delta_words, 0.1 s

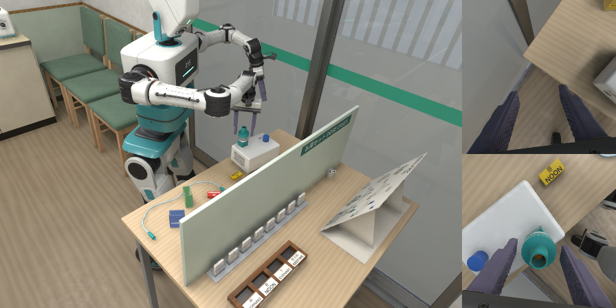R 99 806 1195, 0 100 -1, -99 0 13, 64. L 206 752 1456, 29 96 -1, -4 0 -100, 59. Base. Camera 972, 3 62 79, 100 -5 0

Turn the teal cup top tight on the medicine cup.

R up 1 cw 1 open 1 L right 0 B500500500
